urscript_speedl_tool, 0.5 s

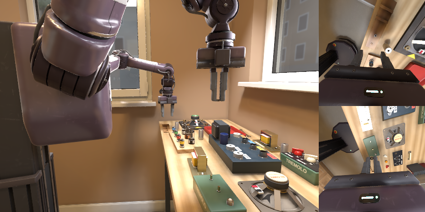R 153 47 454, 0 100 0, 99 0 -14, 9. L 48 226 1093, -1 100 -1, 94 1 34, 53. Base. Camera 338, 0 15 99, 100 2 0

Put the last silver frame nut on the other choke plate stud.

speedl(in_tool([0.001, 0.000, 0.000, 0.00, 0.00, 0.00]), a=5) # right
rq_move(238) # right
speedl(in_tool([0.084, 0.016, 0.130, -0.02, -0.01, -0.41]), a=5) # left
rq_move(152) # left
set_base([0.000, 0.000, 0.000])
